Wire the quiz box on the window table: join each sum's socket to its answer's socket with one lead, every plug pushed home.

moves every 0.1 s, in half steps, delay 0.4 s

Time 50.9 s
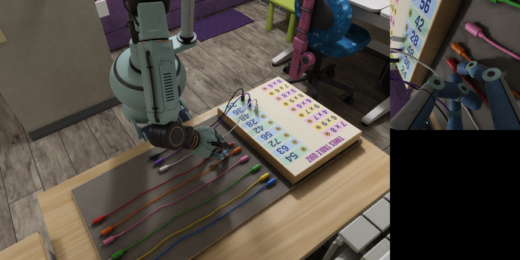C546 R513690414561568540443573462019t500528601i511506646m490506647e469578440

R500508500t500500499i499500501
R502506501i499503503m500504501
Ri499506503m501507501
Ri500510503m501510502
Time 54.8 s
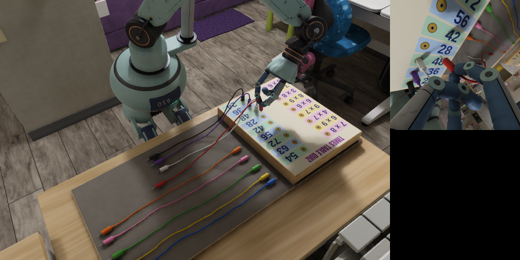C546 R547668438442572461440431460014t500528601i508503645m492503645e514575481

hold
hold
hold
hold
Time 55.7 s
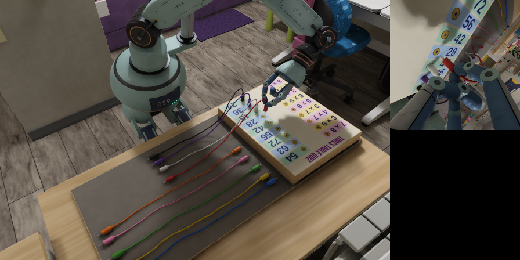C546 R551672441436564457447423465014t500528601i508503645m492503645e521583482

R500510500
R501508498
hold
hold
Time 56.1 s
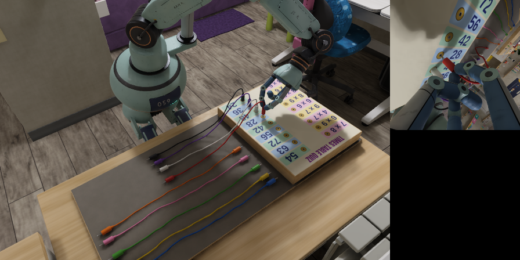C546 R549676441437566458444425466014t500528601i508503645m492503645e521583481

hold
hold
hold
hold
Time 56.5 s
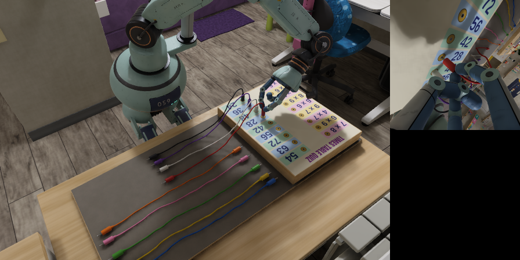C546 R549677441437566458444425466015t500528601i509504645m492505645e521583481

hold
hold
R502504501
R503508503
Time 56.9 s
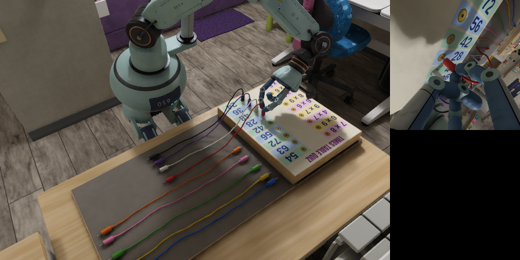C546 R549677441437566458444425466015t500528601i509504645m492505645e521583481

R505514504
R505518504
R503520503
R502520501
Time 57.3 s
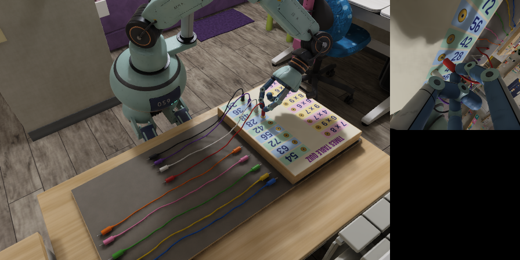C546 R549677441437566458444425466015t500528601i509505645m492505645e521584481

R502520501
R502514501
R502510501
R496498499
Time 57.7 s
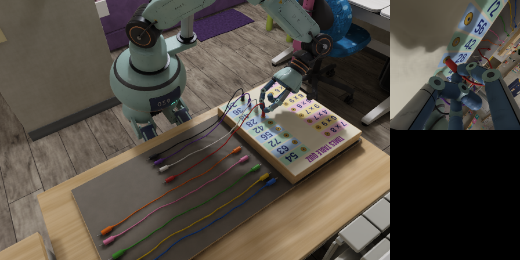C546 R550680442437566458444424467018t500528601i509507646m492508645e523586481

R493488497
R494490495
hold
R500496500t500500499m511498494
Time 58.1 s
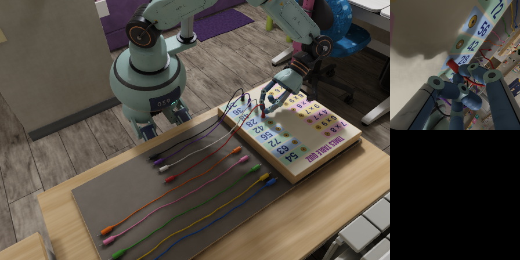C546 R551680442437565458444424467020t500528601i509510646m493510645e523586482

Ri489499494
Ri502501500m496503500
R500500500t500500501i504503500m492505500
Rt500500502i506504501m489506501
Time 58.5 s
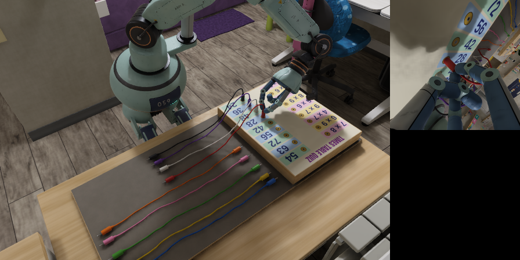C546 R550679441437566458444425466015t500528601i509504645m493504645e522585481

Ri506505501m493504501
Ri500501501m501500501
Ri497499501m504498502
Rm505497502
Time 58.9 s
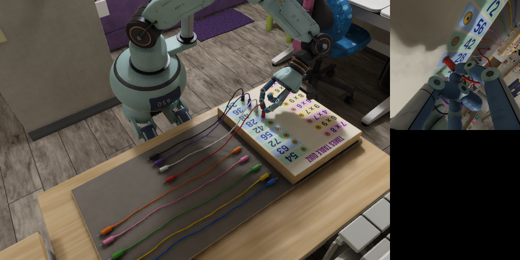C546 R550679441437566458444425466019t500528601i511505645m489506644e522585481

Rt500500499
hold
Rt500500499
hold
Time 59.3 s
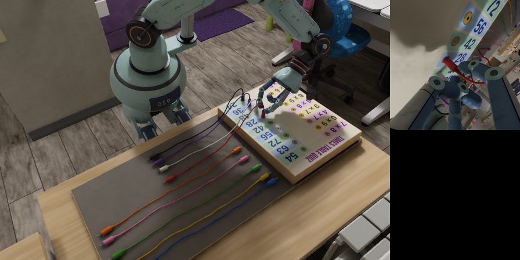C546 R550679441437566458444425466022t500528602i512507646m487508646e522585481

Rt500500501
hold
R502496501
R511482506
R517462511501500498500
R506442499505500491500
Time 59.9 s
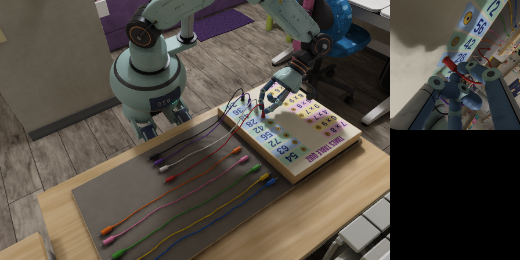C546 R550679441437566458444425466019t500528602i511506647m490506647e522585481

R490432484512500482500t500500499
R471446466522500469500
R458470453528500459500t500500499
R453484447531498456500
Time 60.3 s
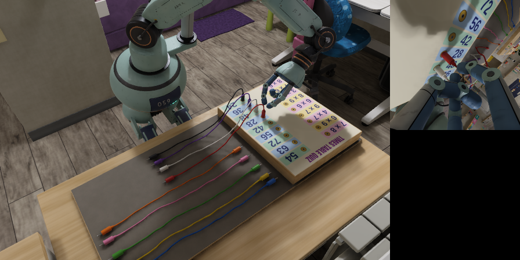C546 R552671442439568459441427465019t500528602i511506646m490506647e519580482

R452490448531498456500
R452494448532500454500t500500501
R450496447532500454500
R450500447531500453500
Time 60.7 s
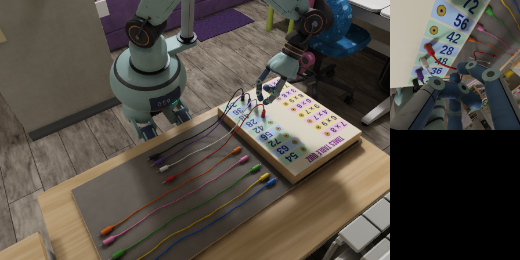C546 R544664434462589474425454453019t500528601i511506646m490506647e500564478

R452506448531498453500
R452514448529498454500
R454522449529498454500t500500499
R458534453529498454500
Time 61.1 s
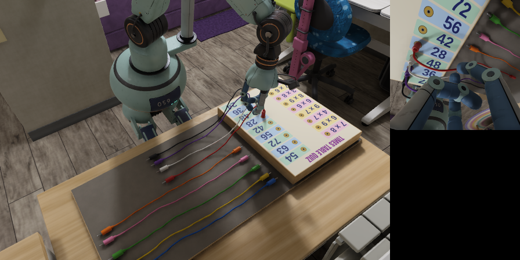C546 R534664423495600498416495446019t500528602i511506646m490506647e483556474

R461544456531498453500
R468550464531500453500
R473556470529500454500
R478564477523500462500t500500501
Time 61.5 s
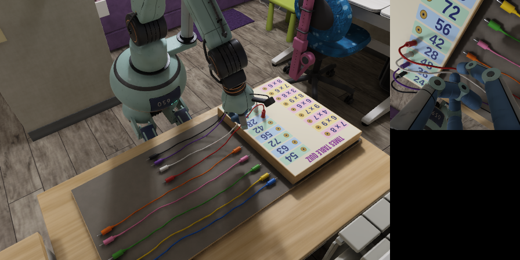C546 R525668413529594520422535449019t500528601i511506646m490506647e476560464

R482566480516500474500
R489552488509500486500
R494536495
R497518500
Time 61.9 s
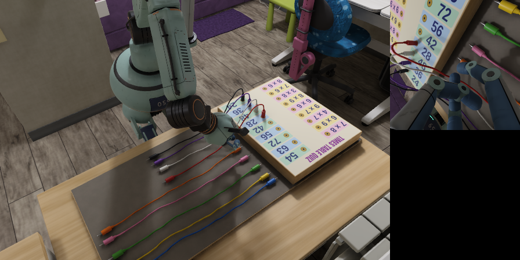C546 R520680406556573538439568460019t500528601i511506646m490506647e472574444

Rt500500499
R500500500
hold
R502502501
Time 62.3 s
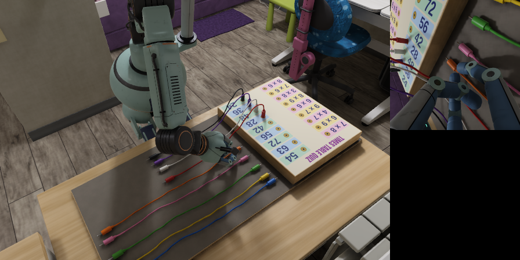C546 R518688405561568541443573462019t500528602i511506646m490506647e471582438

R506512518500496500500
R509522533t500500501
R507522523500498500500
R501518508
R499516502
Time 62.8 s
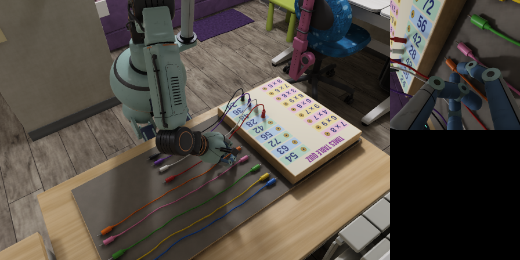C546 R519689406560568541444573462019t500528601i511506646m490506647e472582438

R500514500
R502510501t500500499i499501501m500502500
Ri499504502m501505501
Ri499508503m501508502
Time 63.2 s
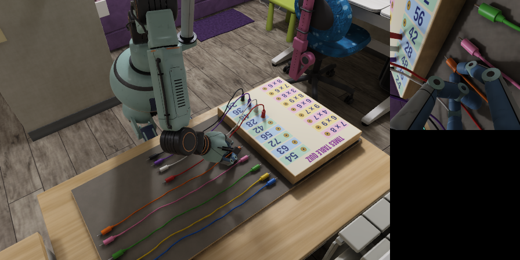C546 R519693409560568542444573461018t500528602i511505646m490505646e473583437

Ri499511503m502511502
Ri489502496m511503497
Rt500500501i484495490m517495489
hold
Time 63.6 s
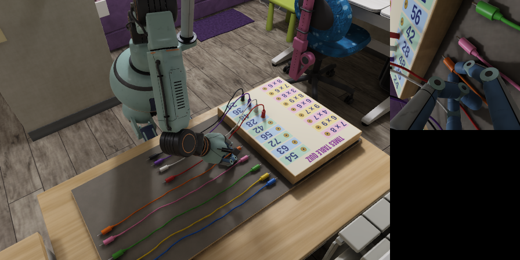C546 R519693409560568542444573461017t500528601i510503646m489503646e473584437

Ri487498492m514497491
Ri488501494m513500494
hold
Rt500500499
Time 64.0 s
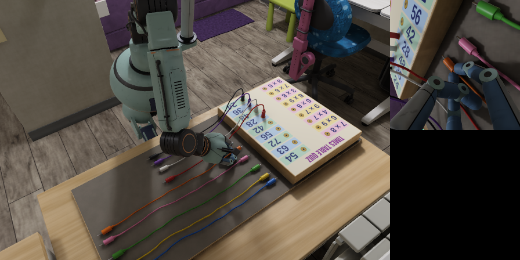C546 R520694409560568542444573461014t500528602i508500644m492501644e473584437

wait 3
R503478503
R506454505497500503500
R514436509489500514500
R520428514479500529500
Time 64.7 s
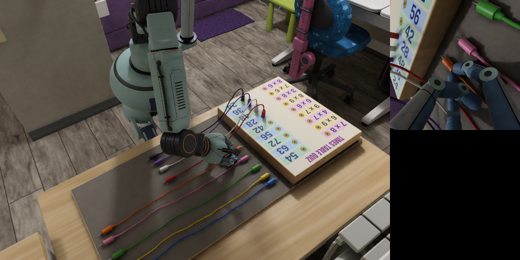C546 R520694409560568542444573461014t500528601i508501644m492501644e473584437

R525432517473498543500
R528442520469500547500
R534452522469500547500
R539456524468500549500
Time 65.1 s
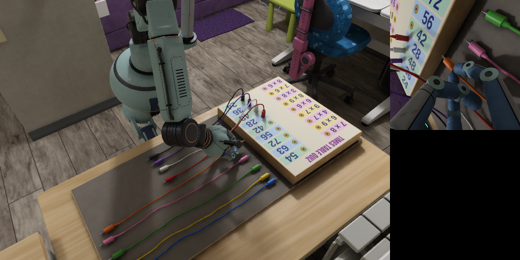C546 R521684411555575538439566457014t500528601i508502644m492502644e474572448

R546464529467500548500
R549474532468500546500
R552484534468500549500
R553490536467500550500
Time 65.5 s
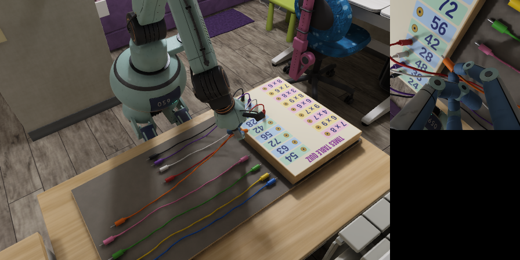C546 R527673415524595518422530446014t500528601i508502644m492502644e479560465

R552498534467502548500
R552502534465502546500
R552506534465500549500
R552508534467500548500
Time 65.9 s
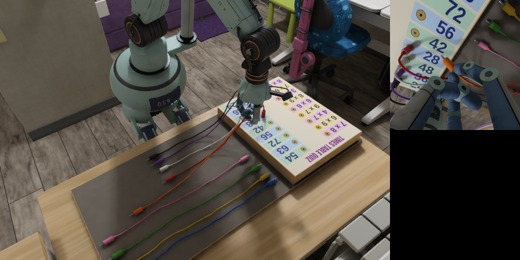C546 R537668421489599494419487443014t500528601i508502644m492502644e489560473

R553514536468500546500
R548518533473500540500
R531524522483500525500
R512526510493500512500
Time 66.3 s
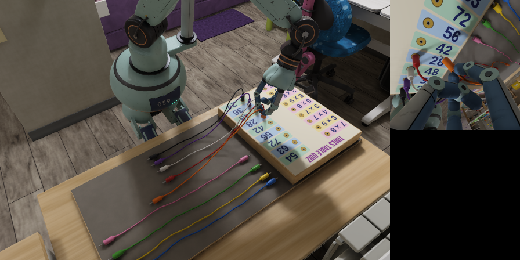C546 R547667428455584470430446452014t500528601i508502644m492502644e509573476

R500518503
hold
hold
hold
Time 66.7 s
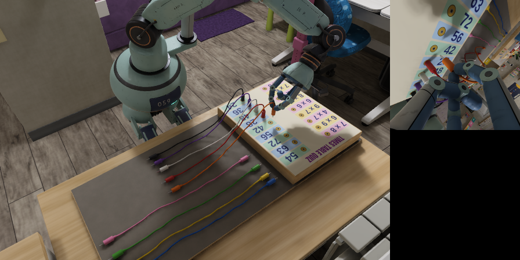C546 R556670434438565457446424464014t500528601i508502644m492502644e523587480

R497508497501502498500
R493518497
R490520497501500498500
R490516500
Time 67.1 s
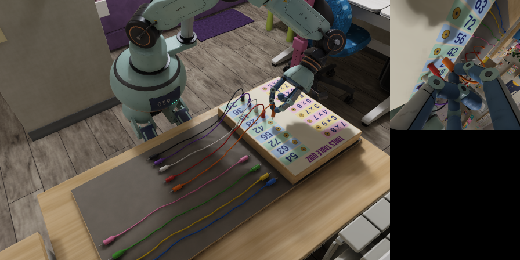C546 R556672434437564457447424464014t500528601i508502644m492502644e523587480

R493512499
R500510500
hold
R500504500
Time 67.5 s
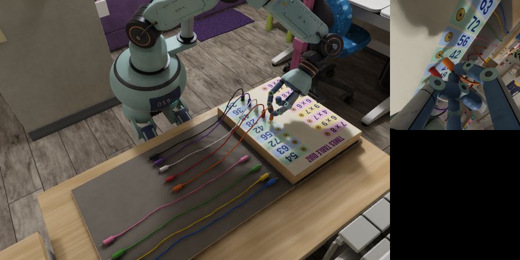C546 R554676433437565458446424464014t500528601i508502644m492502644e523588479

hold
hold
hold
hold
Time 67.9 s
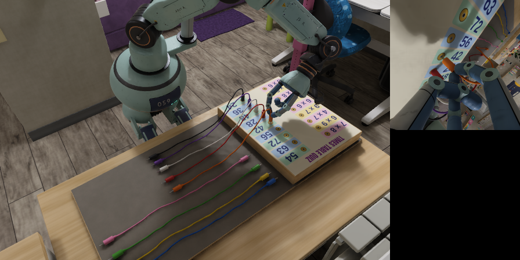C546 R554677433437565458446424464014t500528601i508503645m492503645e523588479

hold
R503510503
R505516504
R505520504
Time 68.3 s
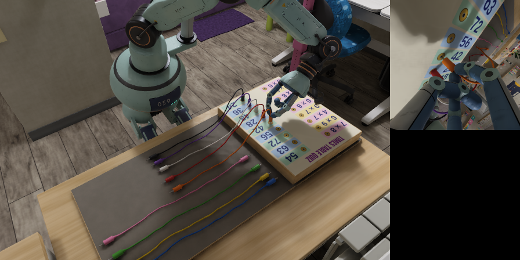C546 R554677433437565458446424464014t500528601i508503645m492503645e523588479

R505520504
R503520503
R502520501
R502514501
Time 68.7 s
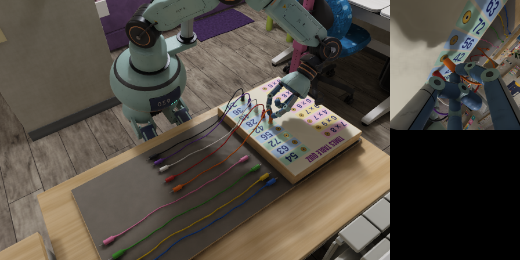C546 R554678434437565458446424464016t500528601i508506645m492506645e524590479

R502512501
R497500497
R494488495
R494490495
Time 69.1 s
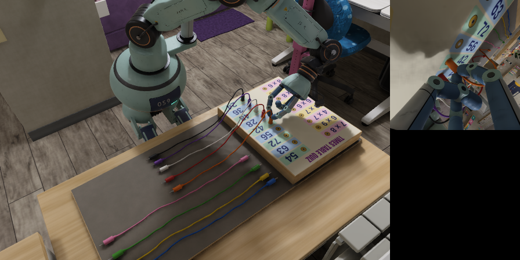C546 R555680434437565457446424464018t500528601i508509645m492509645e525591479

hold
hold
Ri487499493m512499494
Rt500500501i504502500m496502500
